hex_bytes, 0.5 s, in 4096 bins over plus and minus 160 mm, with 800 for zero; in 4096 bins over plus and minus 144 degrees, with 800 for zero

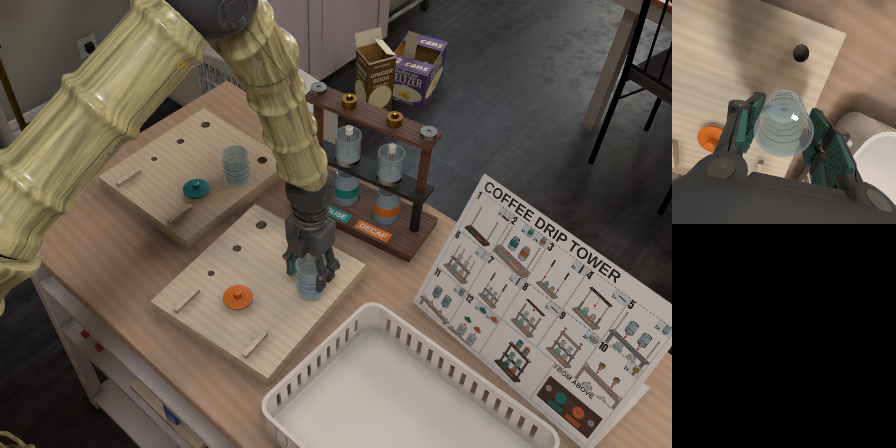R -31 1124 884, -1 100 0, 82 1 -57, 57. Base. Camera 2089, 1 75 67, 100 -2 0

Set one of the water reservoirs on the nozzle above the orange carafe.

95180B3168008008009B7800800800
